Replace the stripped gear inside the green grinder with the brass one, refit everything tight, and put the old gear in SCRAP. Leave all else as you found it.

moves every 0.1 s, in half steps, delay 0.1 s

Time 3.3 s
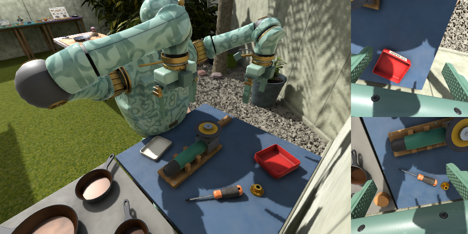C536 R499573367500600500573500568110e436536335 L572590408500600500573500568110e596543475

hold
L498498501 B495500496
B482501485
R495498504 B467502473
B460503468
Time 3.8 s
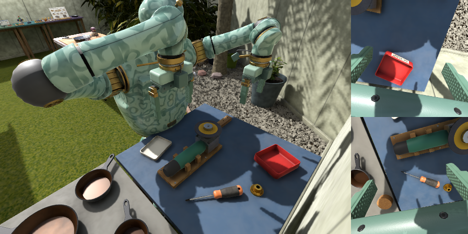C536 R493574369500600501575500566110e431536338 L567591408500600501575500566110e594543475

B463502470
L503502501 B476501480
hold
hold
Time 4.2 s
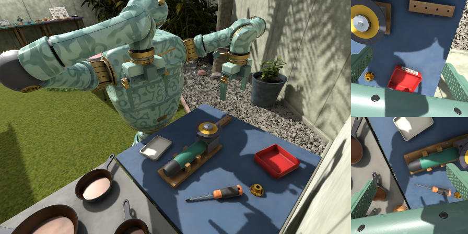C536 R476573379501600500580499560110e411536353 L553590412501600500580499560110e585543476

hold
hold
hold
hold
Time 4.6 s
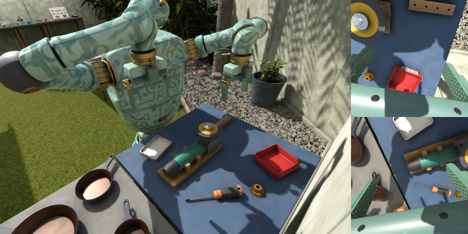C536 R477573378500600500580500560110e411536353 L554590412501600500580500560110e586543476

hold
R500496500 L500496500
R497484503e498486505 L497482503e492472507
R498468505e495470510 L497468503e485446512
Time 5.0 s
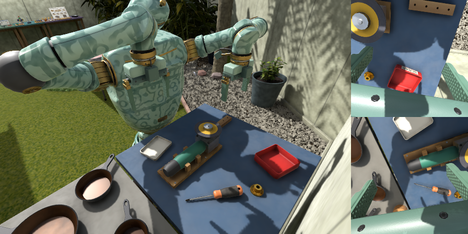C536 R477573378500600500580500560110e411536353 L554590411500600500580500560110e585543476

R498454505e494458513 L497454503499500498500e481438513
R497454503497500499500e494458513 L499454503e485444510
R498460501e493460511 L500460500e486452509
R500468500500500500500e495464508 L500466500e489458506
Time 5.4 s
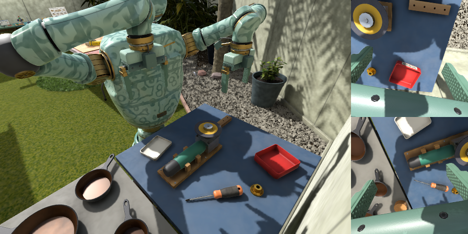C536 R477563379501600499580500560110e410527355 L554580412501600500580499560110e582530478

R500464500e495460510 L500462500e489454506
R500460500e495456510 L500460500e488452507
R500458500e495456510 L498460501e488452507
R500462500e497458510 L500464500e489454506
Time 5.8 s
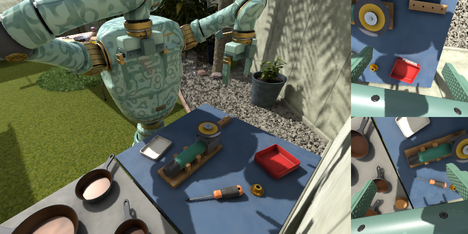C536 R477555379501600500580500560110e409518358 L554572412501600500580499560110e579520479

R502472499e496462508 L502472499e491458503
R501488497e499478503 L502488499e494474502
hold
hold
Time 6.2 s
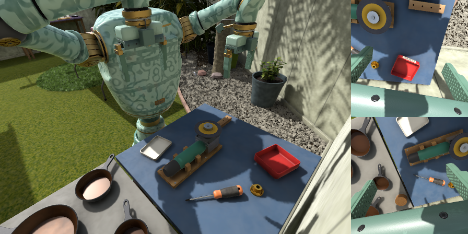C536 R477550378501600500580500560110e409511359 L554567412501600500580499560110e577511480

R500498500500500500500
hold
hold
R499498503502500499500
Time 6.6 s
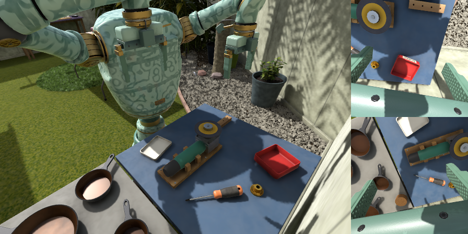C536 R477550378501600500580500560110e409511359 L554567412501600500580499560110e577511480

R502500506504502499500
R505502509506504498500e500500500
R508502516507506495500e501498502
R512504521510508492500e498500501
